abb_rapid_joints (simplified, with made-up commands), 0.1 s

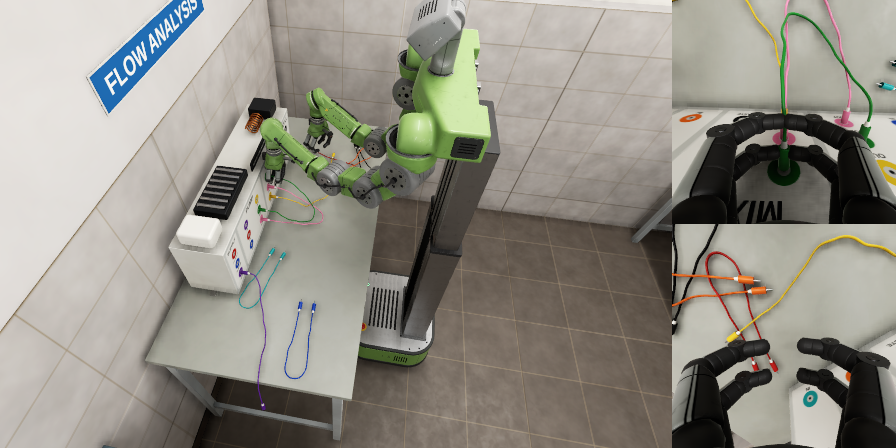R joints 23 -9 47 74 121 147 43, 449 -359 141, 1 0 -100, 58 81 0, 26, tips 18 -21 130, 18 21 131, -18 21 131, -18 -21 130. L joints -32 35 20 49 133 128 76, 568 -99 173, 5 0 -100, -1 100 0, 0, tips 19 5 131, 18 -5 133, -18 -10 130, -18 11 130. Torso joints 847. Base. Camera 136 975 1284, 11 -62 -78, -98 -17 0
T_ROB_R: MoveAbsJ [23.5,-9.1,47.4,74.4,120.5,147.0,42.7], v10, fine, tool0;
T_ROB_R: g_MoveTo 26.1;
T_ROB_R: Set_thumb [18.1,-21.0,130.5];
T_ROB_R: Set_index [18.4,21.0,130.8];
T_ROB_R: Set_middle [-18.4,21.0,130.7];
T_ROB_R: Set_ring [-18.4,-21.2,130.5];
T_ROB_L: MoveAbsJ [-31.7,35.5,20.4,48.7,133.1,127.9,76.2], v10, fine, tool0;
T_ROB_L: g_MoveTo 0.0;
T_ROB_L: Set_thumb [18.9,5.3,130.9];
T_ROB_L: Set_index [18.4,-4.5,132.7];
T_ROB_L: Set_middle [-18.4,-10.3,129.7];
T_ROB_L: Set_ring [-18.4,11.3,129.7];
Set_torso [847.0];
Set_base [0.0,0.0,0.0];

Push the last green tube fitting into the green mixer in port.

T_ROB_R: MoveAbsJ [23.3,-8.3,46.8,73.8,120.8,146.6,43.1], v40, fine, tool0;
T_ROB_R: g_MoveTo 26.3;
T_ROB_R: Set_thumb [18.1,-20.9,130.4];
T_ROB_R: Set_index [18.4,21.0,131.0];
T_ROB_R: Set_middle [-18.4,21.0,130.8];
T_ROB_R: Set_ring [-18.4,-21.2,130.2];
T_ROB_L: MoveAbsJ [-30.8,39.8,17.5,45.6,134.9,124.6,77.3], v200, fine, tool0;
T_ROB_L: Set_thumb [18.6,-22.0,104.0];
T_ROB_L: Set_index [18.4,33.7,86.3];
T_ROB_L: Set_middle [-18.4,27.3,92.7];
T_ROB_L: Set_ring [-18.4,-27.1,93.1];
Set_base [0.1,0.0,0.0];
